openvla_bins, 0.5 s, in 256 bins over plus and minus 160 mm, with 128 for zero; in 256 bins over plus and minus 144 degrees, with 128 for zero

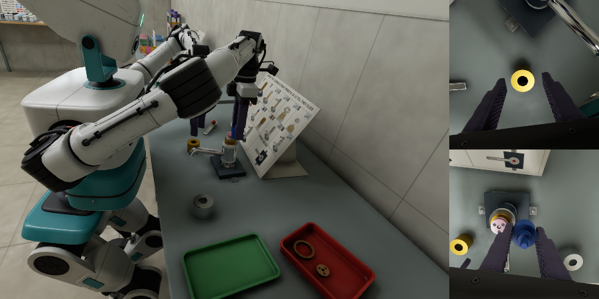R 39 -54 762, -10 85 52, 19 53 -82, 37. L -99 -77 897, -9 84 53, -29 49 -82, 59. Base. Camera 530, 9 -84 -53

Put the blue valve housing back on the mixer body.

118 112 153 128 126 127 53 115 147 150 128 130 129 118 128 128 128
